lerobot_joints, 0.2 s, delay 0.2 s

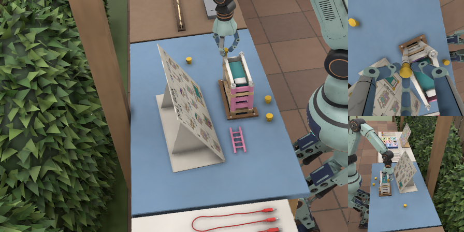R joints 36 10 110 8 52 -166, 335 -249 187, 0 0 -100, -58 81 0, 25, tips 0 -21 146, 18 11 146, -18 10 146. Torso joints 196. Base. Camera 548 1048 1164, 1 -70 -71, -99 8 -10
{"j1.pos": 36.5, "j2.pos": 9.7, "j3.pos": 110.2, "j4.pos": 8.0, "j5.pos": 51.8, "j6.pos": -166.4, "grip.pos": 18, "thumb_x.pos": 0.0, "thumb_y.pos": -20.6, "thumb_z.pos": 146.4, "index_x.pos": 18.1, "index_y.pos": 10.6, "index_z.pos": 146.2, "middle_x.pos": -18.0, "middle_y.pos": 10.2, "middle_z.pos": 146.3, "t1.pos": 195.7, "forward.pos": 0.0, "left.pos": 0.0, "turn_left.pos": 0.0}

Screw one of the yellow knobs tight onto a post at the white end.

{"j1.pos": 36.5, "j2.pos": 9.8, "j3.pos": 110.2, "j4.pos": 8.0, "j5.pos": 51.7, "j6.pos": -160.2, "grip.pos": 6, "thumb_x.pos": 0.0, "thumb_y.pos": -14.2, "thumb_z.pos": 144.2, "index_x.pos": 10.7, "index_y.pos": 6.5, "index_z.pos": 143.3, "middle_x.pos": -10.5, "middle_y.pos": 6.3, "middle_z.pos": 143.3, "t1.pos": 195.7, "forward.pos": 0.1, "left.pos": 0.0, "turn_left.pos": 0.0}
